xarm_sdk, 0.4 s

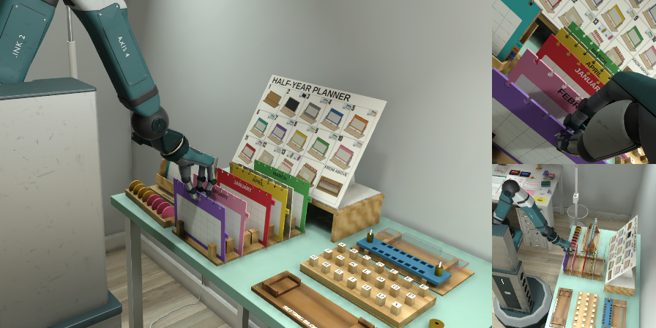R 64 -439 141, 0 -7 -100, -3 -100 7, 0, tips 15 40 125, 22 53 126, 4 54 125. Base. Camera -794 165 603, 71 -62 -34, -64 -76 5
arm.set_servo_cartesian([64.0, -439.0, 141.1, 176.0, -0.1, -1.5])
arm.set_gripper_position(0)
arm.move_thumb(15.0, 40.4, 124.7)
arm.move_index(22.0, 52.6, 126.1)
arm.move_middle(4.4, 53.9, 124.7)
base.move(0.0, 0.0, 0.0)

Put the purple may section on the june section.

arm.set_servo_cartesian([63.9, -439.2, 155.3, 176.0, -0.1, -1.5])
arm.set_gripper_position(4)
arm.move_thumb(20.0, 77.4, 103.7)
arm.move_index(18.4, 25.4, 112.0)
arm.move_middle(4.4, 41.9, 118.7)
